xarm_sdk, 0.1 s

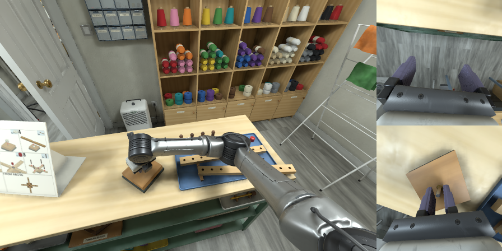R 590 -185 934, 33 -2 -94, -5 -100 0, 21. L 596 270 1106, 21 -19 -96, -64 -77 1, 94. Base. Camera 217 -61 1470, 50 -54 -67, -73 -68 0
right.set_servo_cartesian([590.1, -184.6, 934.2, -180.0, -19.1, -2.9])
right.set_gripper_position(187)
left.set_servo_cartesian([595.8, 270.4, 1105.6, 179.4, -16.4, -39.8])
left.set_gripper_position(850)
base.move(0.0, 0.0, 0.0)

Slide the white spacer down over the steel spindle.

right.set_servo_cartesian([585.8, -184.4, 945.2, -179.9, -19.2, -2.9])
right.set_gripper_position(422)
